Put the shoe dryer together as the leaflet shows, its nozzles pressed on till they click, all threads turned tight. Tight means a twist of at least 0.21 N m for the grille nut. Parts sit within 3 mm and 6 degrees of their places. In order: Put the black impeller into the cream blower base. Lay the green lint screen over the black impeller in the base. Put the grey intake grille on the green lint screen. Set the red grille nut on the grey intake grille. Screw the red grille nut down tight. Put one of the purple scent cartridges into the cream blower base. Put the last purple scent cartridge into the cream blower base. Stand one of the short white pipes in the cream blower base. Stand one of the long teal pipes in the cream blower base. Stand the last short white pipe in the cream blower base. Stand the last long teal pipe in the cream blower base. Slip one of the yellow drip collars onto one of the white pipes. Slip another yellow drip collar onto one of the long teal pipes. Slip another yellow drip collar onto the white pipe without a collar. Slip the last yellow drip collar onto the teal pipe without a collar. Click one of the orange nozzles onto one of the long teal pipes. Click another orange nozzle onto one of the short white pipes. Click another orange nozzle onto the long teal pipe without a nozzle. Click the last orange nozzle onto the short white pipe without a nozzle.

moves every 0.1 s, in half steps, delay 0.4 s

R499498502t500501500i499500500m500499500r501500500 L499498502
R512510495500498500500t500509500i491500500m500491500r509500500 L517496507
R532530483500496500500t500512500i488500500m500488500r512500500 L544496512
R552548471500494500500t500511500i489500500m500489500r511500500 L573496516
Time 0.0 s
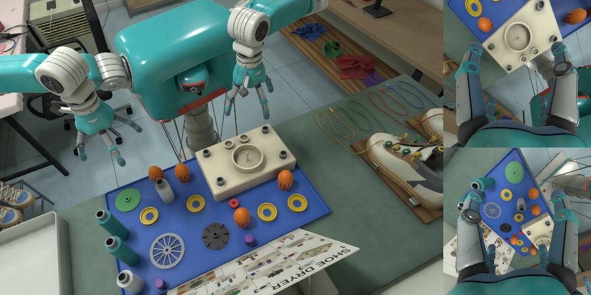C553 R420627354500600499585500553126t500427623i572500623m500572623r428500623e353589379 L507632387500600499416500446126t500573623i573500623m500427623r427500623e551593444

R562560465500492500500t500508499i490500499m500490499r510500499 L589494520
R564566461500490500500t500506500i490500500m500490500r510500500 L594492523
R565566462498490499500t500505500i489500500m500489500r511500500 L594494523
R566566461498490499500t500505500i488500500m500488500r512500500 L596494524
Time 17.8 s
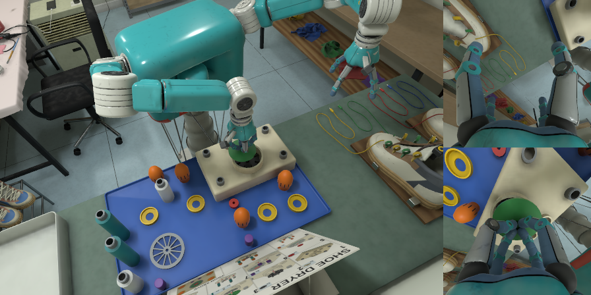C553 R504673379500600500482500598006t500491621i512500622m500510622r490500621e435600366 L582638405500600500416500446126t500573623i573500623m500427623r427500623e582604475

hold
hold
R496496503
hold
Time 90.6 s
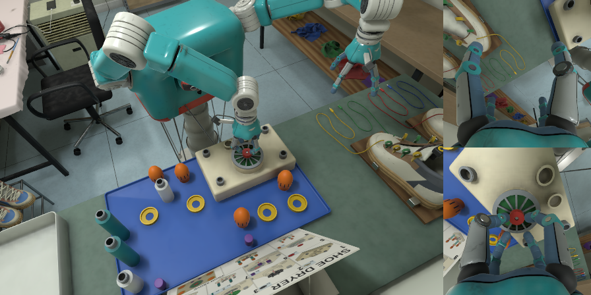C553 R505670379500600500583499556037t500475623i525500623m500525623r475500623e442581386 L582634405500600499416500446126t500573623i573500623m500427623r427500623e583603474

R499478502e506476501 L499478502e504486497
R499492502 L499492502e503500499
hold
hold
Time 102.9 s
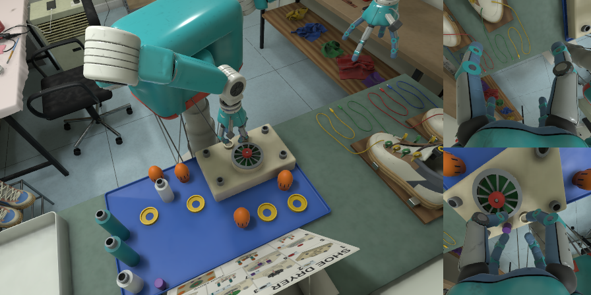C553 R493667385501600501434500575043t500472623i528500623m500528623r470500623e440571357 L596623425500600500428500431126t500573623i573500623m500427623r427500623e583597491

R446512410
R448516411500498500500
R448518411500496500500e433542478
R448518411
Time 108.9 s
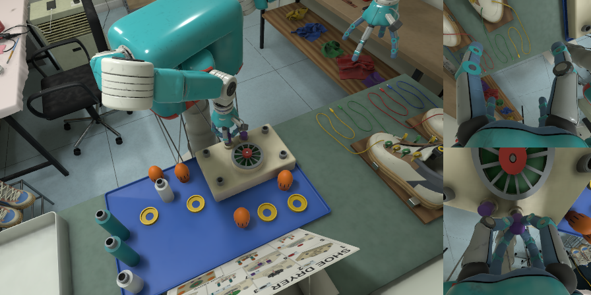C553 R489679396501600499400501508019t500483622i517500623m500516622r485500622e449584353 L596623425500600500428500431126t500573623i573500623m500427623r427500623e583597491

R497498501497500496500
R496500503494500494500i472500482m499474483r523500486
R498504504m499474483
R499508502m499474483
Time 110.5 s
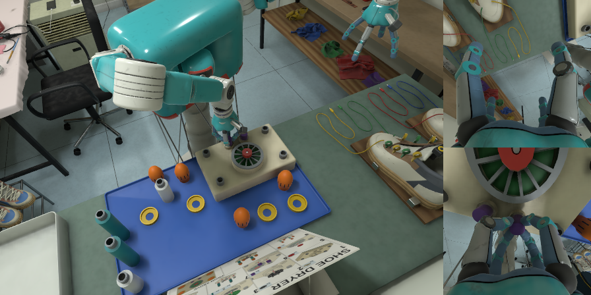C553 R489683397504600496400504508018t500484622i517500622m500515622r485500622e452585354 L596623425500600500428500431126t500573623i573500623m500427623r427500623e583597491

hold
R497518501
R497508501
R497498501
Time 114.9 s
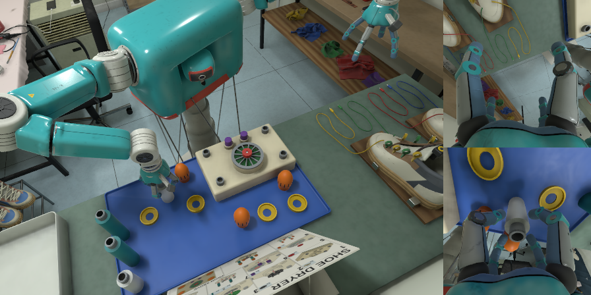C553 R435688356493600505401493508050t500468623i532500623m500532623r468500623e379595343 L596623425500600500428500431126t500573623i573500623m500427623r427500623e583597491

Rt500504500i495500500m500495500r504500500
Rt500504500i495500500m500495500r504500500
R499492502t500499500i499500500m500499500r504500500
R501464503t500506498i490500496m500489496r509500497
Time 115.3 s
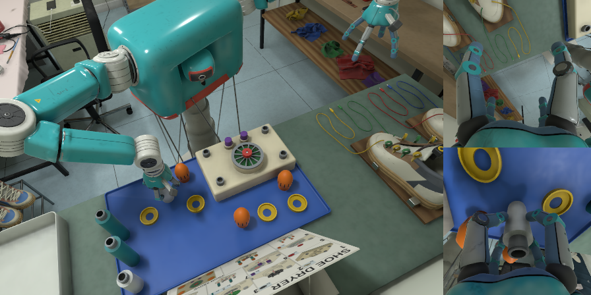C553 R435691356493600505401493508041t500473623i527500623m500527623r472500623e380596343 L596623425500600500428500431126t500573623i573500623m500427623r427500623e583597491

R504434505t500519491i472500485m500472485r526500487
R510412510t500529483i461500472m500462473r537500474
R518402517t500523487i468500480m500468480r531500481
R531404528t500525485i465500476m500466477r534500478
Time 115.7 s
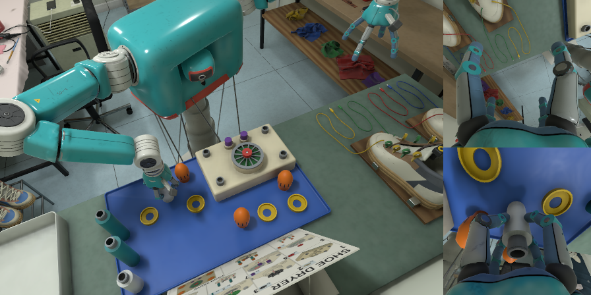C553 R435691356493600505401493508037t500475623i525500624m500525624r475500623e380596343 L596623425500600500428500431126t500573623i573500623m500427623r427500623e583597491

R544416541t500527483i462500472m500462473r537500474
R558438556t500530481i459500468m500460468r539500470e569454489
R570460565
R576482570m500460469
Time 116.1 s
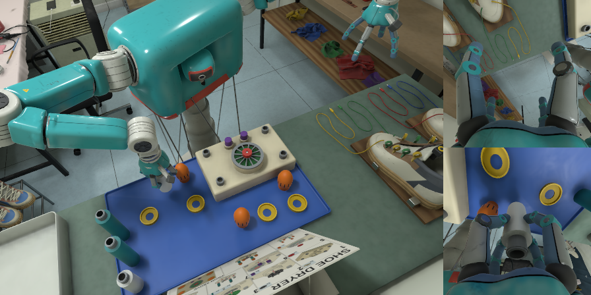C553 R439671358494600504401493508032t500477622i522500623m500522622r477500622e375590347 L596622425500600500428500431126t500573623i573500623m500427623r427500623e583597491

R577500573r539500471
R573516571e630478499
R565530564e623488507
R546540545
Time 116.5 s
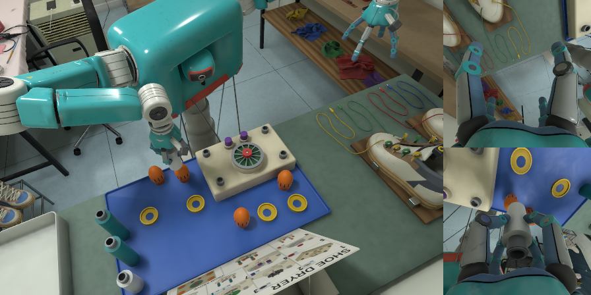C553 R450660369493600504401493508032t500477622i522500622m500522622r477500622e388582345 L596623425500600500428500431126t500573623i573500623m500427623r427500623e583597491

R524542527
R510526510
R503510504
hold
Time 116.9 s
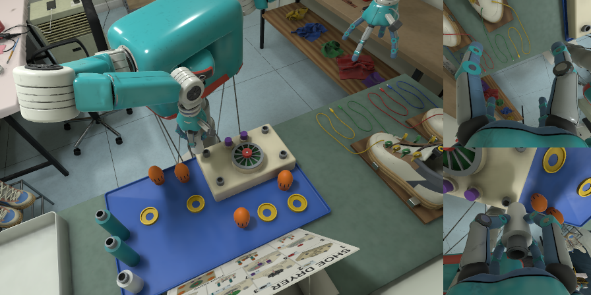C553 R466663385493600504401493508032t500477622i522500622m500522622r477500622e417577345 L596623425500600500428500431126t500573623i573500623m500427623r427500623e583597491

hold
hold
R496500500497500496500
R494504499496500495500
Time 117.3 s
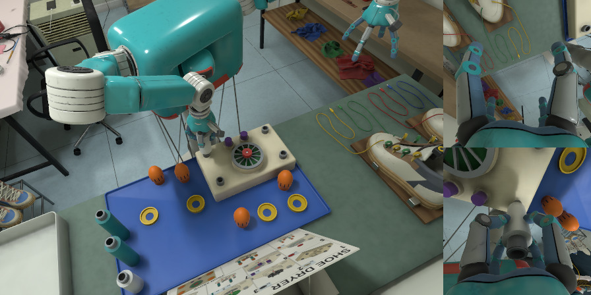C553 R470670388493600505401493508032t500477622i522500622m500522622r477500622e425580345 L596623425500600500428500431126t500573623i573500623m500427623r427500623e583597491

R494506499496500495500
R498508499
R499512502
R499514502
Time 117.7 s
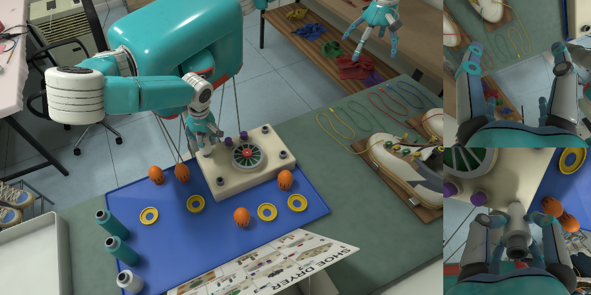C553 R470670388495600504400495508032t500477622i522500622m500522622r477500622e425580345 L596623425500600500428500431126t500573623i573500623m500427623r427500623e583597491

R497508501
hold
hold
R499510502
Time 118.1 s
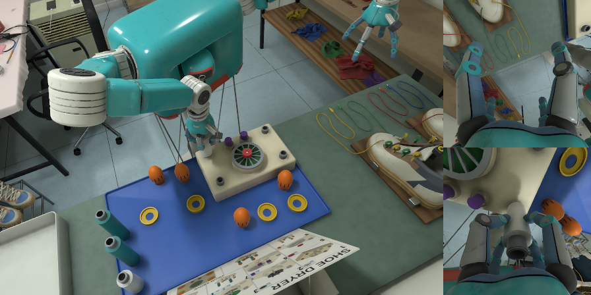C553 R470673388496600502400496508032t500477622i522500622m500522622r477500622e426581344 L596623425500600500428500431126t500573623i573500623m500427623r427500623e583597491

R499520502
R499514502
hold
hold
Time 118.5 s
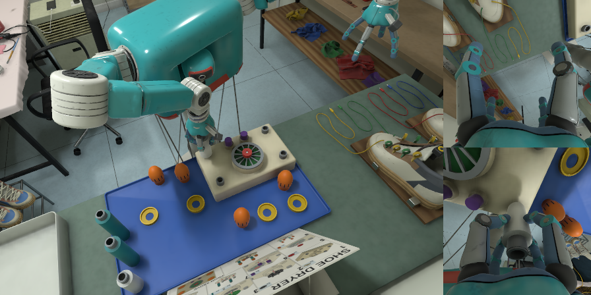C553 R469674387497600502400496508032t500477622i522500622m500522622r477500622e426582344 L596623425500600500428500431126t500573623i573500623m500427623r427500623e583597491

Rt500516492i476500488m500476488r523500489
R497498501t500501500i499500500m500499500r501500500
Rt500499500i501500500m500501500r499500500
R499498502t500498500i502500500m500502500r498500500
Rt500497500i503500500m500503500r497500500
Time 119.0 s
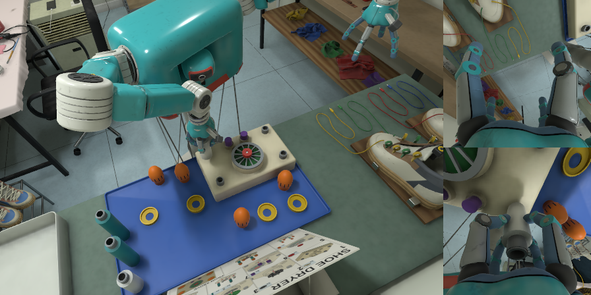C553 R470677387496600502400496508032t500477622i522500622m500522622r477500622e428584344 L596623425500600500428500431126t500573623i573500623m500427623r427500623e583597491

R499494502t500492500i509500500m500509500r492500500
R497468501t500487500i514500500m500514500r488500500
R498436499t500491500i511500500m500511500
R496410495e450454517
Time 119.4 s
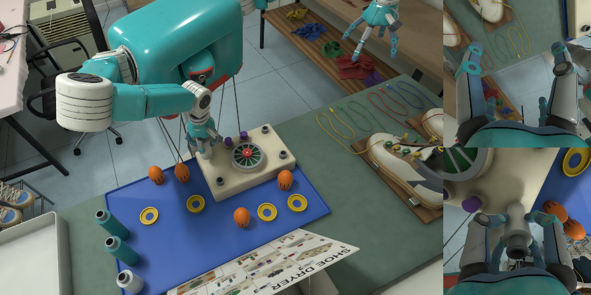C553 R469677387496600502400496508037t500474623i525500623m500525623r474500622e428584344 L596623425500600500428500431126t500573623i573500623m500427623r427500623e583597491

R492398489e438452519
R485394481t500499500r499500501
R478400470
R468410454
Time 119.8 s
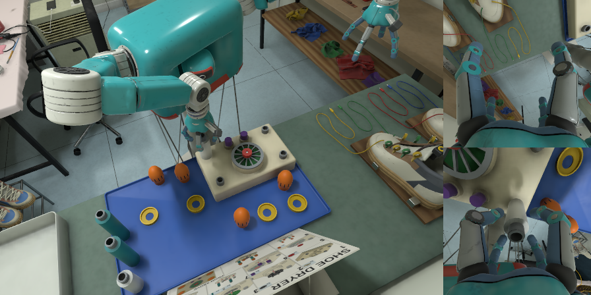C553 R469668387496600502400496508060t500463623i537500623m500537623r463500623e424580345 L596623425500600500428500431126t500573623i573500623m500427623r427500623e583597491

R459424442
R449444430498500499500
R443464420
R441482414
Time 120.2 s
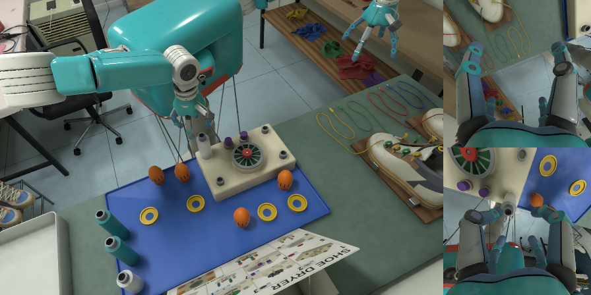C553 R465645381497600502400497508063t500462623i538500623m500538623r462500623e407572348 L596623425500600500428500431126t500573623i573500623m500427623r427500623e583597491

R441498412498502499500
R440510413
R439518415498500499500
R441524416
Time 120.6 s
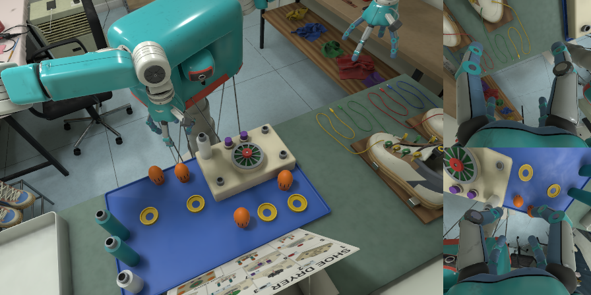C553 R454635365498600502400498508063t500462623i538500623m500538623r462500623e386577349 L596623425500600500428500431126t500573623i573500623m500427623r427500623e583597491

R441528416498500499500
R442530417
R442530417496500498500
R444532418
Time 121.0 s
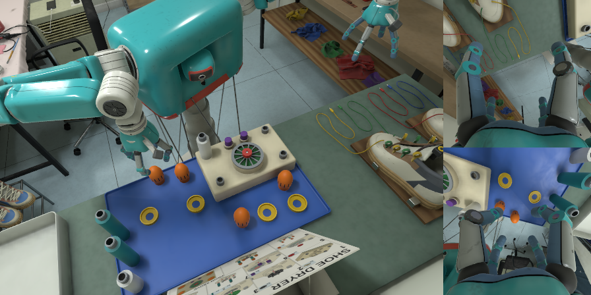C553 R439638343499600502400499509063t500462623i538500623m500538623r462500623e368588353 L596622425500600500428500431126t500573623i573500623m500427623r427500623e583597491

R444536418
R445542421498500499500
R447546426
R456548442498500499500
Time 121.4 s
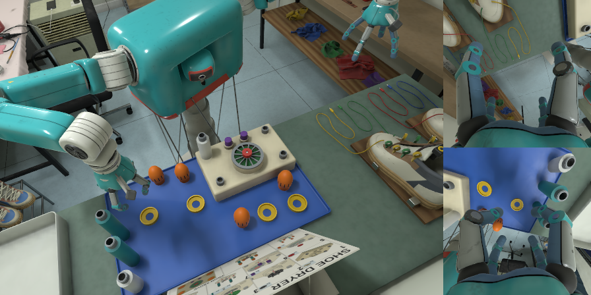C553 R428645326500600500400500509063t500462623i538500623m500538623r462500623e362592355 L596623425500600500428500431126t500573623i573500623m500427623r427500623e583597491

R472544463
R487526482
R496506495
hold
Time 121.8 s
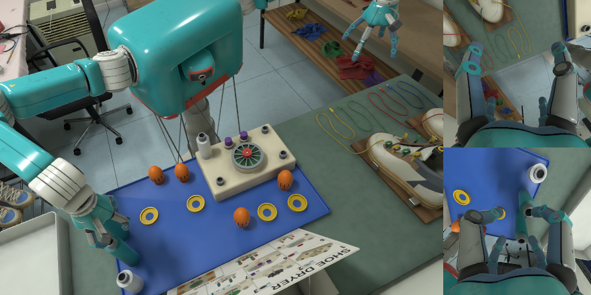C553 R417655309500600500400500509063t500462623i538500623m500538623r462500623e360595356 L596623425500600500428500431126t500573623i573500623m500427623r427500623e583597491

hold
hold
R499522502t500504500i496500500m500496500r505500500
R498550504498498499500i495500500m500495500
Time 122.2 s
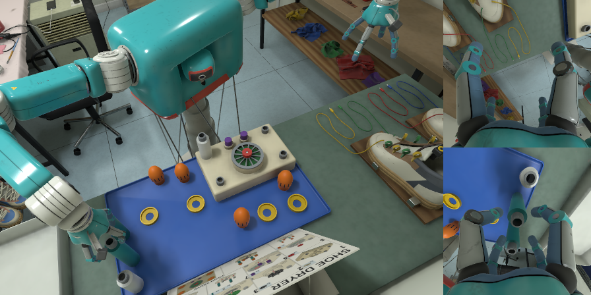C553 R414660305501600500400501509063t500462623i538500623m500538623r462500623e361596355 L596623425500600500428500431126t500573623i573500623m500427623r427500623e583596491

R498564504t500504500i495500500r506500500
R499562502t500504500i495500500m500495500r506500500
R499550502t500504500i495500500m500495500r506500500
R497538501t500504500i495500500m500495500r506500500
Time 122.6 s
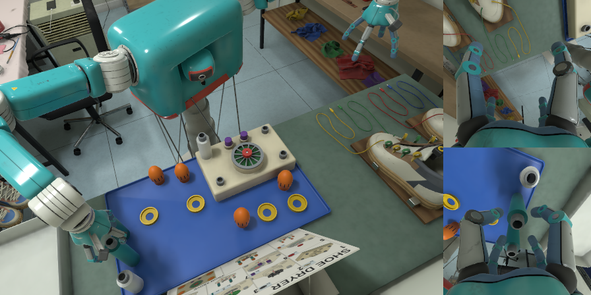C553 R414666305501600499400501508058t500464623i536500623m500536623r465500624e361596354 L596623425500600500428500431126t500573623i573500623m500427623r427500623e583596491

R497520501t500504500i495500500m500495500r506500500
Rt500504500i495500500m500495500r506500500
Rt500504500i495500500m500495500r506500500
Rt500504500i495500500m500495500r506500499
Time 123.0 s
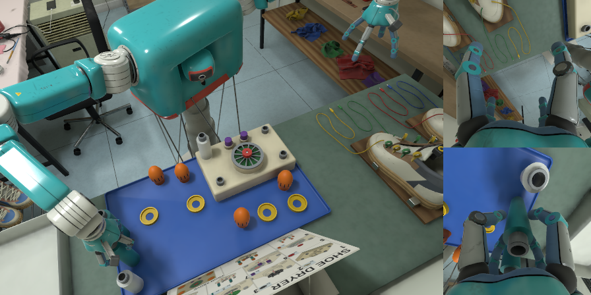C553 R414677305501600499400501508049t500468623i531500623m500531623r470500624e363597352 L596623425500600500428500431126t500573623i573500623m500427623r427500623e583597491

Rt500504500i499500499m500495500r501500499
R503492504t500499500i498500499m500499500r503500499
R515470510t500512495i480500491m500483492r520500491
R531448519t500524488i464500480m500467480r536500478
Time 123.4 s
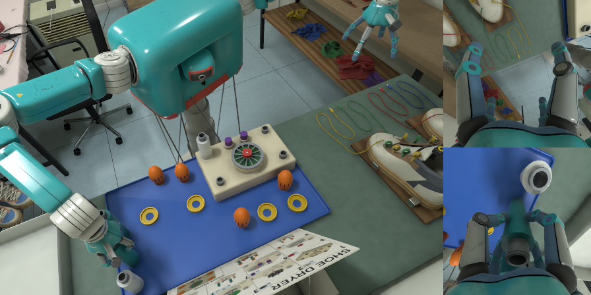C553 R414679305501600499400501508039t500473623i527500624m500526623r476500624e364598352 L596623425500600500428500431126t500573623i573500623m500427623r427500623e583596491

R553440533t500531480i457500467m500459468r543500465
R571442545t500530481i458500468m500460469r542500466
R581450552
R583458553m500461470e540480480
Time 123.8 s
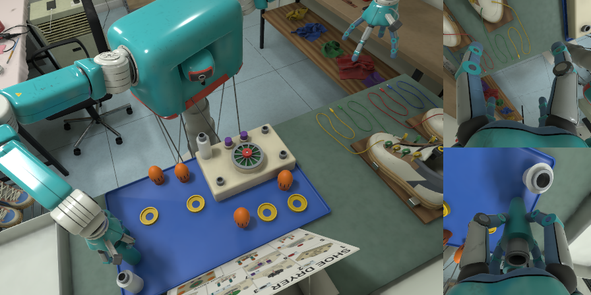C553 R417675307501600499400501508034t500475622i525500623m500523623r477500623e363598352 L596623425500600500428500431126t500573623i573500623m500427623r427500623e583597491

R584462554
R586464555
R586468555
R586470555
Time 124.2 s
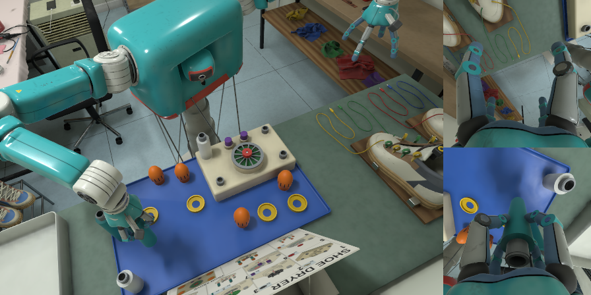C553 R432663317501600499400501508032t500476622i524500622m500522622r478500623e367595350 L596623425500600500428500431126t500573623i573500623m500427623r427500623e583596491

R585472557
R586472555
R588474556e585474489
R586476555
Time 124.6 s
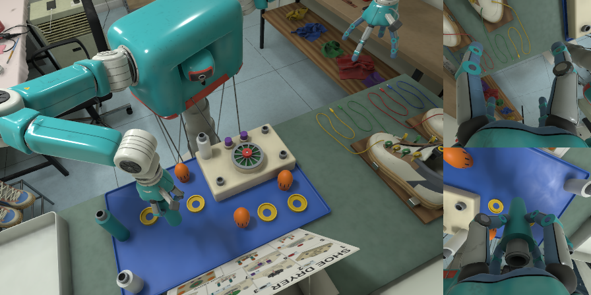C553 R454656330501600499400501508032t500477622i524500622m500522622r478500623e383590344 L596623425500600500428500431126t500573623i573500623m500427623r427500623e583597491

R588474556
R588476556
R588478556
R588480556e594484519
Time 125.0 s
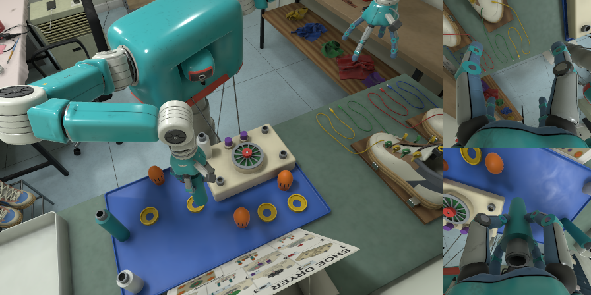C553 R471651341501600499400501508032t500477622i524500622m500522622r478500623e396586341 L596622425500600500428500431126t500573623i573500623m500427623r427500623e583596491

R587482558e593486525
R587484558e593492529
R588488556e593498534
R590492557e593504538
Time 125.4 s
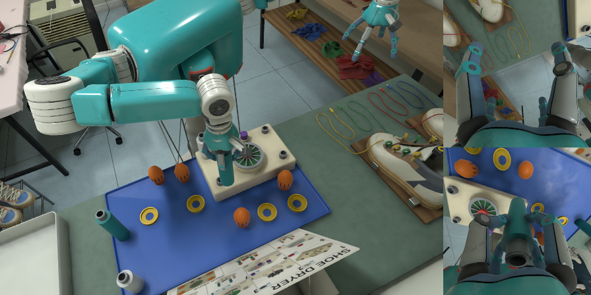C553 R491647354501600499400501508032t500477622i524500622m500522622r478500623e417583342 L596623425500600500428500431126t500573623i573500623m500427623r427500623e583596491

R590500557e592508545
R586508555
R581524552
R572538548
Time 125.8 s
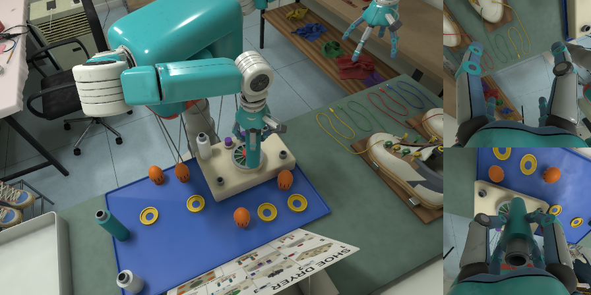C553 R513644368501600500400501508032t500477622i524500622m500522622r478500623e443581351 L596623425500600500428500431126t500573623i573500623m500427623r427500623e583597491

R550546534
R525546518
R508530506
R501510503
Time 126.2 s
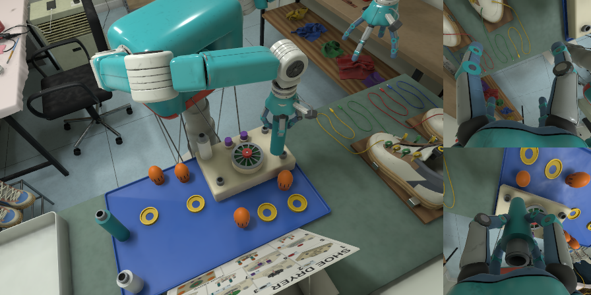C553 R530649378500600500400500508032t500477622i524500622m500522622r478500623e457584359 L596623425500600500428500431126t500573623i573500623m500427623r427500623e583596491

R499500502
hold
hold
R495498504
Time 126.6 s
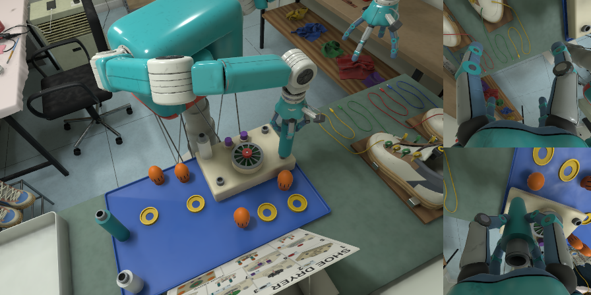C553 R535657382501600500400501508032t500477622i524500622m500522622r478500623e465591363 L596623425500600500428500431126t500573623i573500623m500427623r427500623e583596491

R494500506
R495502504
R496506503
R497512501
R499514502
